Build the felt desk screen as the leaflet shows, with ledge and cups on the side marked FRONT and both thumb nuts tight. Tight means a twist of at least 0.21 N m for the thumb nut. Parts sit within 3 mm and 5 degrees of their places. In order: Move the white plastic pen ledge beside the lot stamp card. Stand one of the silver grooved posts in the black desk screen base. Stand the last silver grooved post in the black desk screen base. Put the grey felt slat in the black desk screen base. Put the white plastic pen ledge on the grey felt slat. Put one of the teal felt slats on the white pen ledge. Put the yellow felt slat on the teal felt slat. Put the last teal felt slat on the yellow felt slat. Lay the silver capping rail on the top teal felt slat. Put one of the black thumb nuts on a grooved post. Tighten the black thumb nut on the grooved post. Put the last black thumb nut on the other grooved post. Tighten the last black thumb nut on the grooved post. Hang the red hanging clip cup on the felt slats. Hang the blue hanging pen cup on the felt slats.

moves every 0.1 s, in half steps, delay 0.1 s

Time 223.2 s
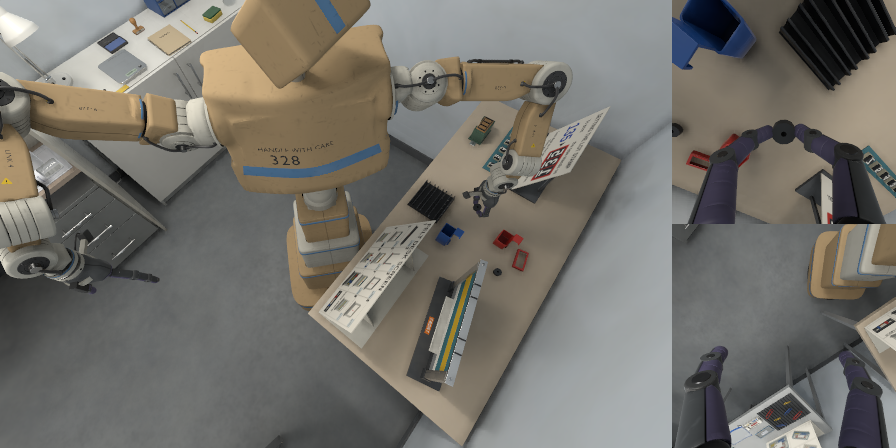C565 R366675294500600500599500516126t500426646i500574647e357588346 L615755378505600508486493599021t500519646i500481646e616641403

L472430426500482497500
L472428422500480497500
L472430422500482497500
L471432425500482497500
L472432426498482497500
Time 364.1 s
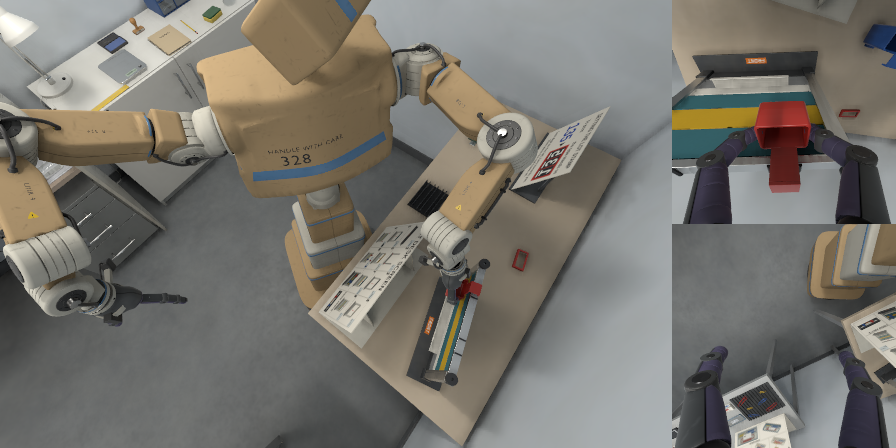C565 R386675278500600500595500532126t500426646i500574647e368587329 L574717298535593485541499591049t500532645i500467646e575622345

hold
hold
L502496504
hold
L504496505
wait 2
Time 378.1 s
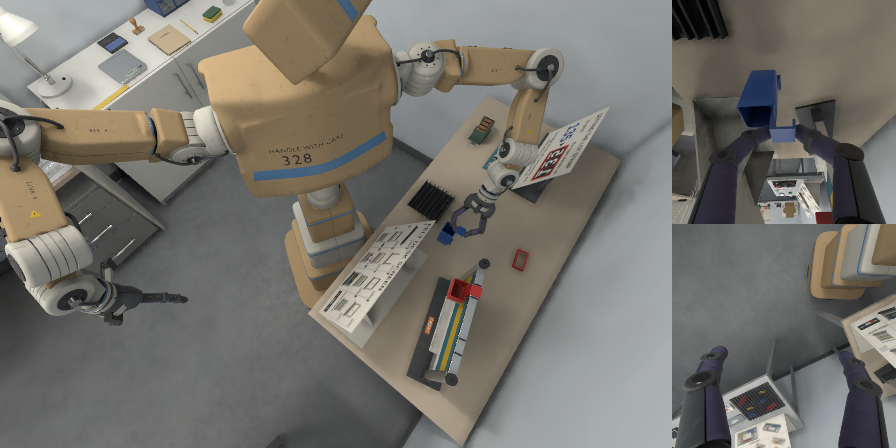C565 R386675279500600500595500532126t500426646i500574647e368587329 L591742349472588463579499438020t500518645i500481646e617642416

L452416437500496500500
L452416437499496498500
L453418438501496497500
L454420436502494499500e498470426
L452422428503494501500
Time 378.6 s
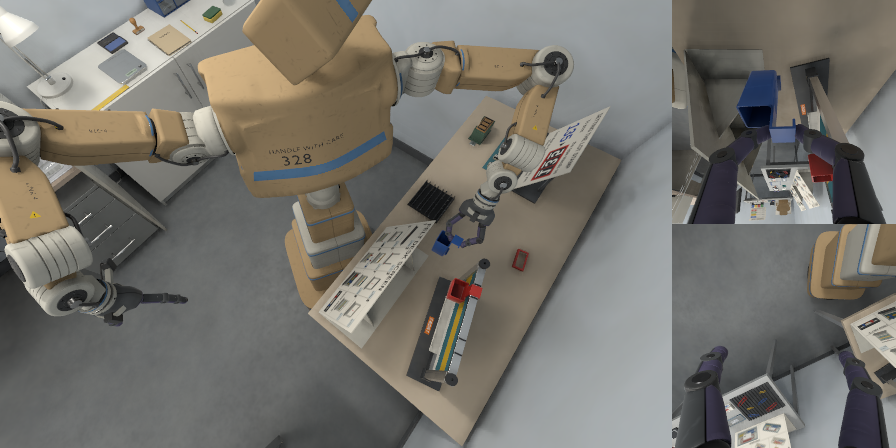C565 R386675278500600500595500532126t500426646i500574647e368588329 L579720332475589462581498442020t500518645i500481646e617636403

L456438417504492503500
L458456407504488505500
L461472401505484506500
L463482396507484505500
L468488396504486505500
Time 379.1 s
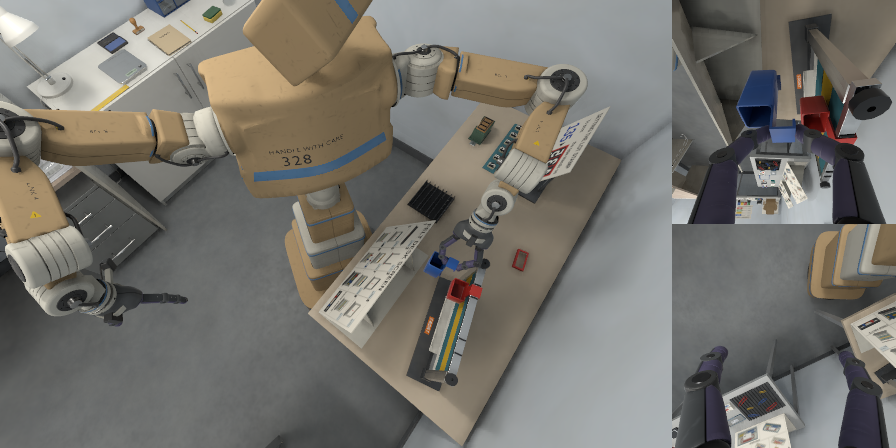C565 R386675278500600500595500532126t500426646i500574647e368588329 L568708307476590463587503451020t500518645i500481646e609631376

L471488394502488504500
L478486395496492502500
L481484391493496499500
L485486400492498497500
L490486409491500495500
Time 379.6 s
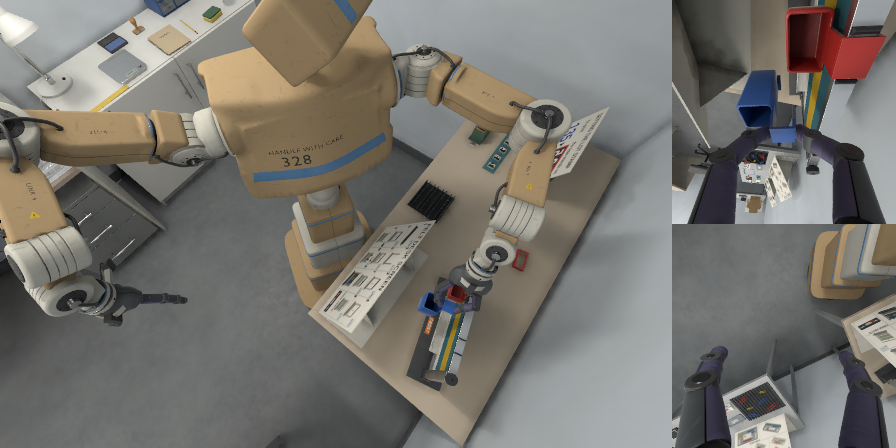C565 R386675278500600500595500532126t500426646i500574647e368588329 L561705278477589462590505457020t500518645i500481646e591630354

L499490429491500495500
L508496452
L521502470
L529504482
L526504490497500499500
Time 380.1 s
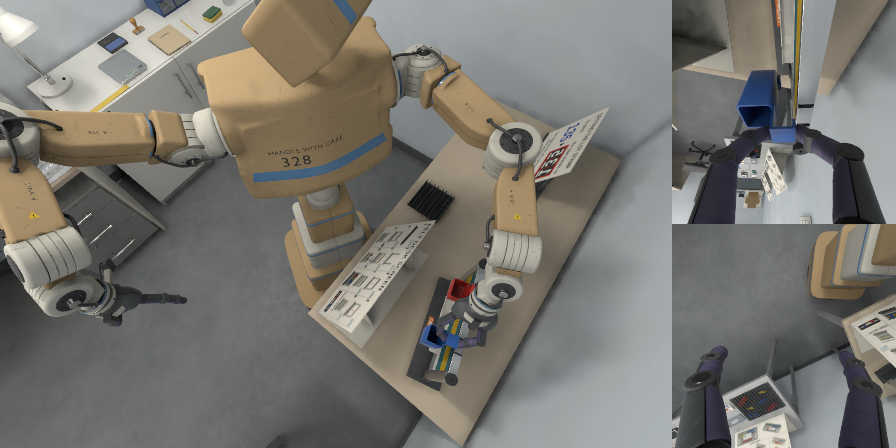C565 R386675278500600500595500532126t500426646i500574647e368588329 L562705262478588459590502457020t500518645i500481646e579631346

L520502495
L511500499
Li500546470
L501498506
hold
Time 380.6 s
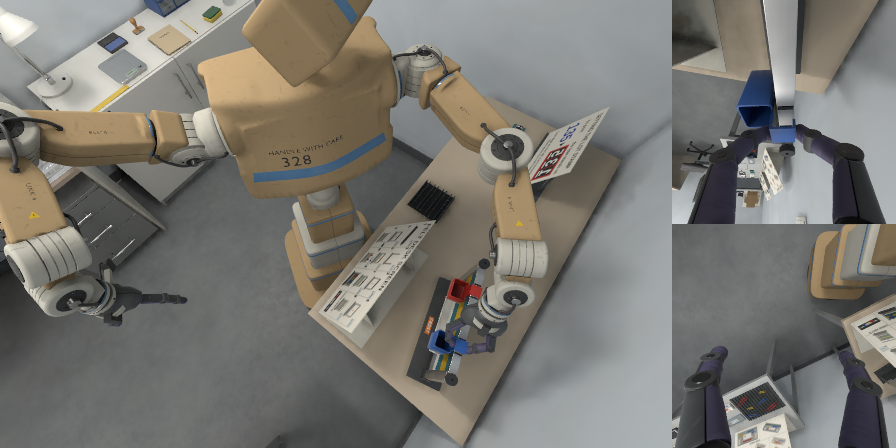C565 R386675278500600500595500532126t500426646i500574647e368588329 L566706260479588458590501457020t500518645i500481646e578632345

hold
hold
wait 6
L502498508
L503498510
hold
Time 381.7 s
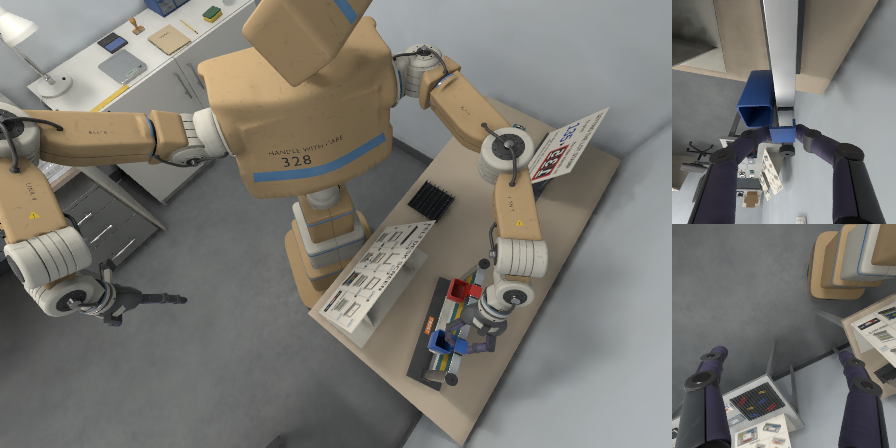C565 R386675278500600500595500532126t500426646i500574647e368588329 L566706261479588458590501457020t500518645i500481646e579632346

hold
L501498506
L503500505
L504502505
L504504505
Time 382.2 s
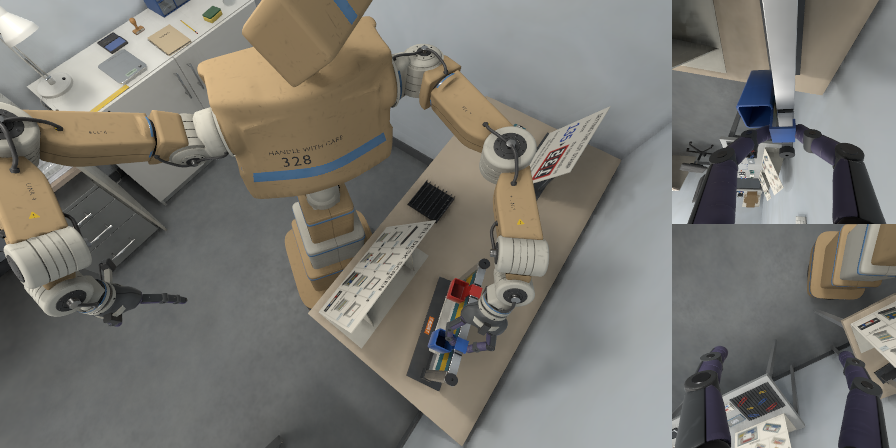C565 R386675278500600500595500532126t500426646i500574647e368588329 L566706261479588458590501457020t500518645i500481646e579633346

L504504505502500499500
L504504505
L504502505
L503504505
L501504506
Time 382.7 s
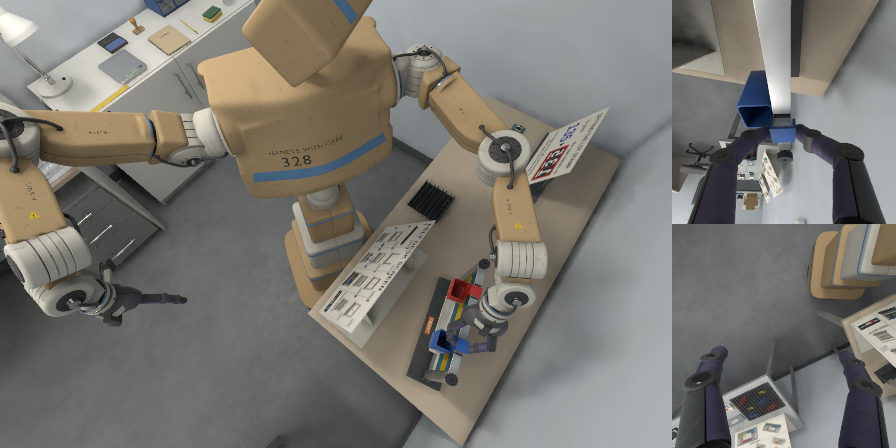C565 R386675278500600500595500532126t500426646i500574647e368588329 L567708260479589459590502457020t500518645i500481646e577634345

L501504506
L501506506
L501506506
L500504504
hold
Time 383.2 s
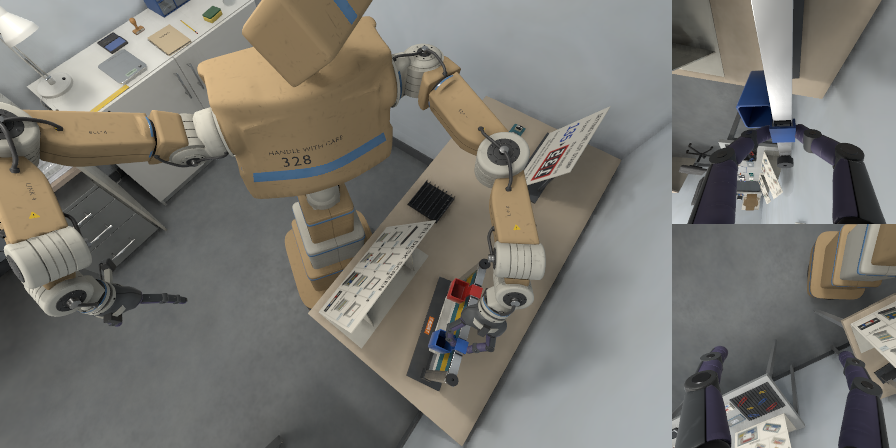C565 R386675278500600500595500532126t500426646i500574647e368588329 L567710261479589459590502457020t500518645i500481646e577635345

hold
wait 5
L501500506
L501502506
L501504506
hold
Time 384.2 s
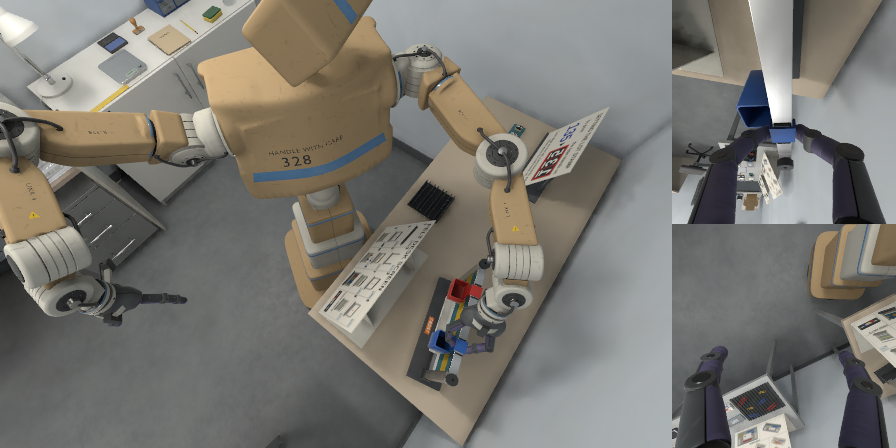C565 R386675278500600500595500532126t500426646i500574647e368588329 L567711260479588459590502457020t500518645i500481646e576636344

L501500506
hold
hold
Lt500470484i500546469
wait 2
L501500506501500502500t500484493i500526488
Lt500499500i500501500
L499500507500500500500t500502500i500498500
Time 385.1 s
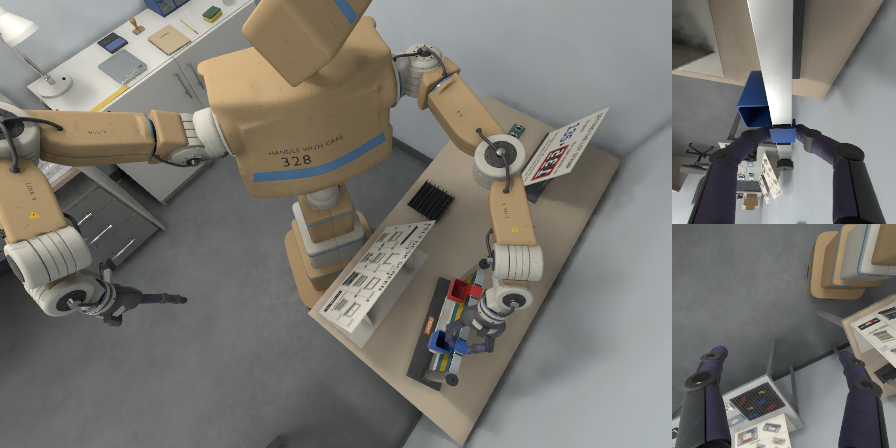C565 R386675278500600500595500532126t500426646i500574647e368588329 L567711260478588459590502457022t500519645i500480646e576636344

Lt500504500i500496500
L501500506t500510500i500491500
Lt500512500i500489500
Lt500508501i500492500
Li500497500
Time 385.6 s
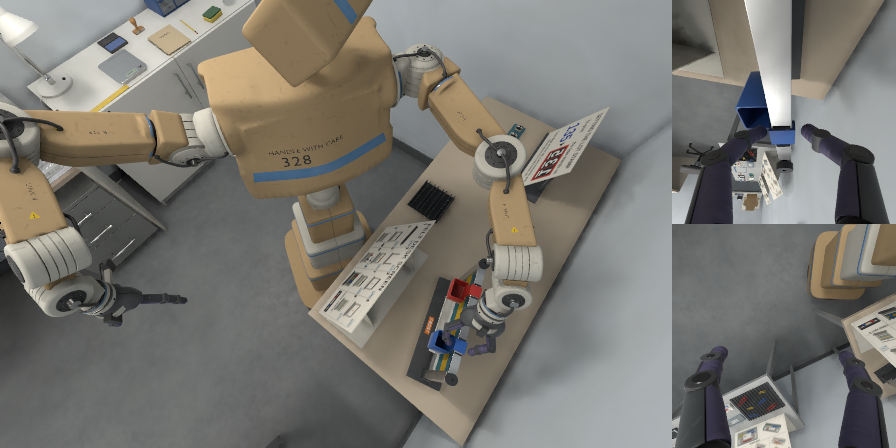C565 R386675278500600500595500532126t500426646i500574647e368588329 L567712260478589459590502457045t500531645i500469646e576636344

hold
hold
L501476506
L501452506
L502436508
L502434517500502500500
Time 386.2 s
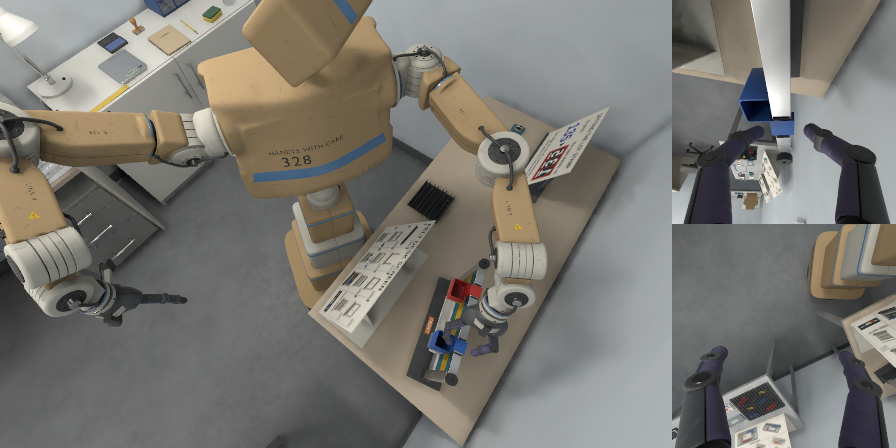C565 R386675278500600500595500532126t500426646i500574647e368588329 L567705261479588459590502457046t500531646i500469646e578631345

L505440547500506500500e551458533
L511448579500510500500e581460559
L515452600498514501500e589468575
L514454608499516503500
L513456611501518502500
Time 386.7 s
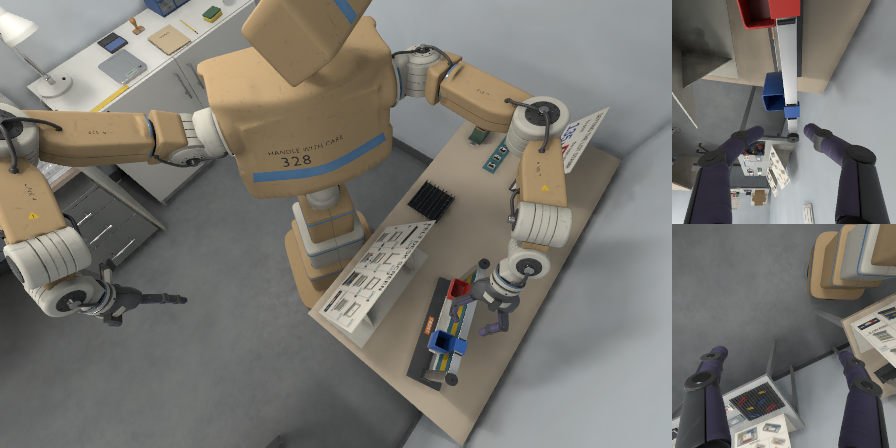C565 R386675278500600501595500532126t500426646i500574647e368588329 L569692274477588459588500452046t500531646i500469646e594623358

L513456609501518502500
L513456609501516502500
L514456607501516502500
L515456610503518501500
L514458607503518501500
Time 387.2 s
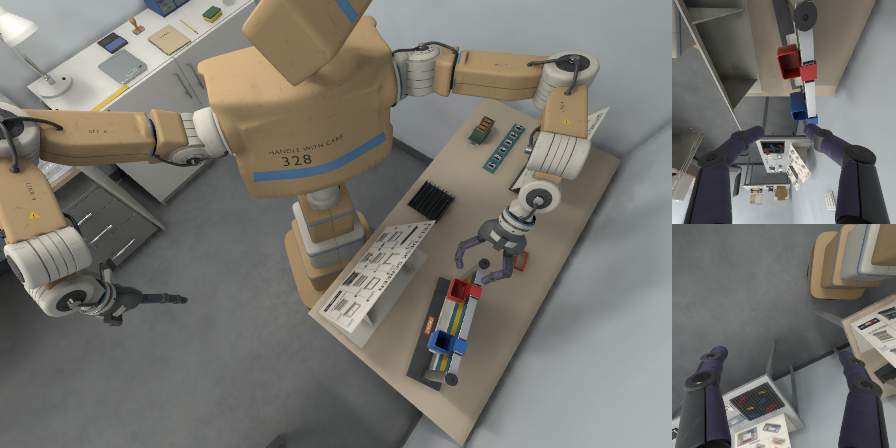C565 R386675278500600501595500532126t500426646i500574647e368588329 L573679305470587461579500439046t500531646i500469646e612618386

L514456607501516502500
L513456605501516502500
L509462593503516501500e511498568
L506470573503512501500e505498551
L504480549503508501500
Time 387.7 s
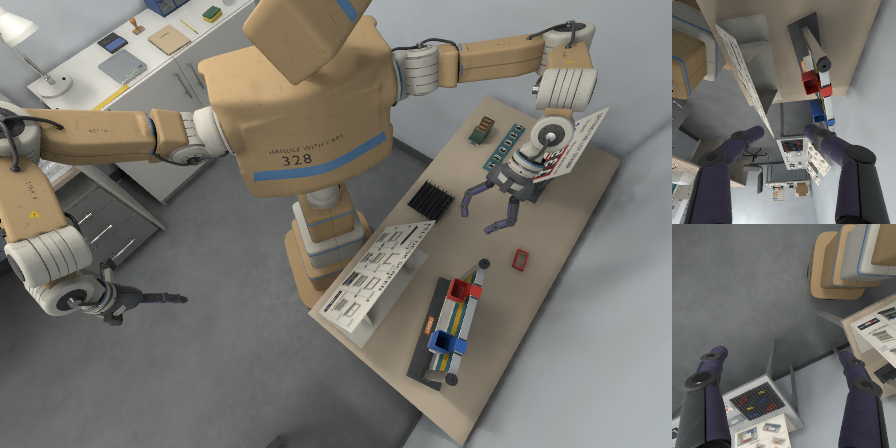C565 R386675279500600500595500532126t500426646i500574647e368588329 L576669331465587465570499428046t500531646i500469646e616619407

L502488528
L502492513501504502500
L500496504501502502500
hold
L497498504
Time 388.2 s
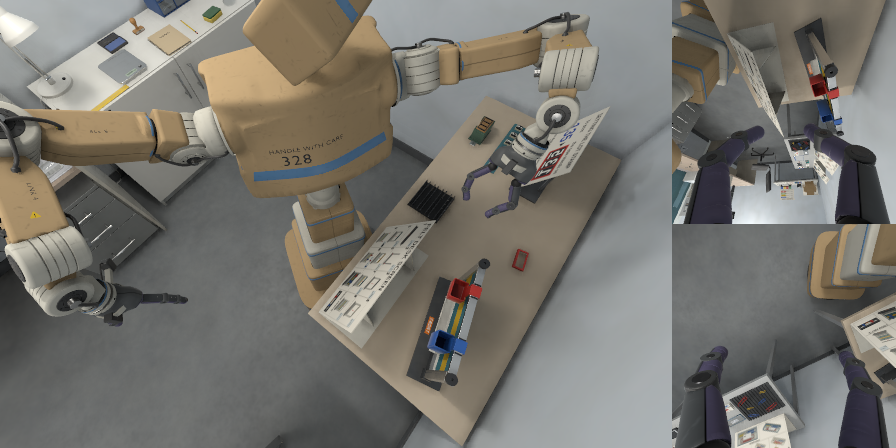C565 R386675278500600500595500532126t500426646i500574647e368588329 L576667336463587467568500426046t500531646i500469646e616619410

hold
hold
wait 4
L497498499
hold
hold
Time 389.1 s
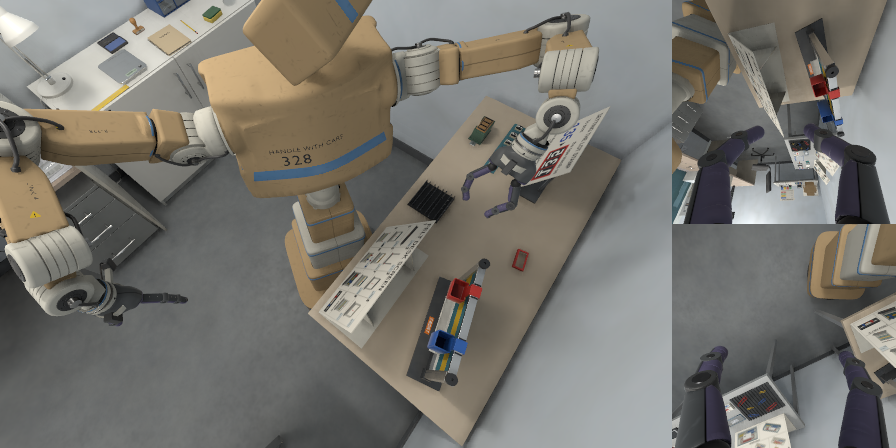C565 R386675278500600500595500532126t500426646i500574647e368588329 L576667336463587467568501426046t500531646i500469646e616619409

L499496503
hold
hold
hold
hold
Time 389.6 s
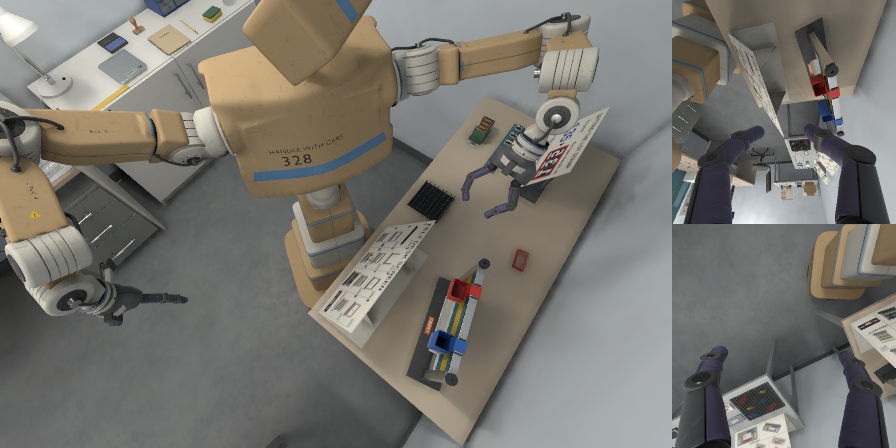C565 R386675278500600500595500532126t500426646i500574647e368588329 L576667336463587467568501426046t500531646i500469646e616619409

hold
hold
hold
hold
hold
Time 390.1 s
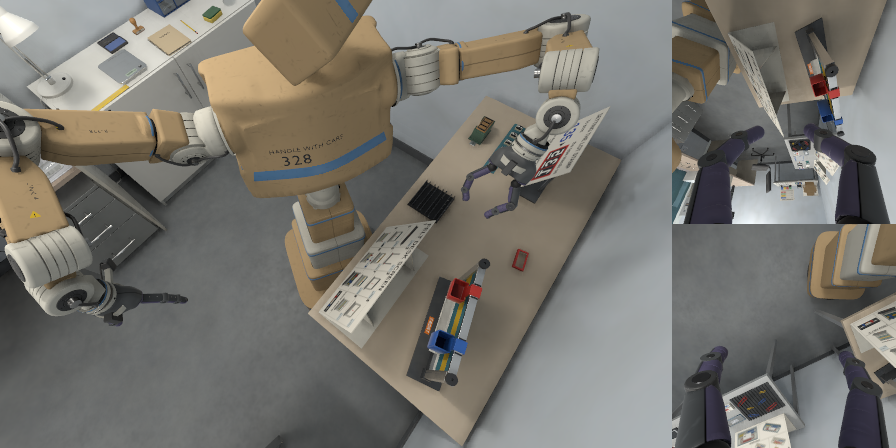C565 R386675278500600500595500532126t500426646i500574647e368588329 L576667336463587467568501426046t500531646i500469646e616619409

done
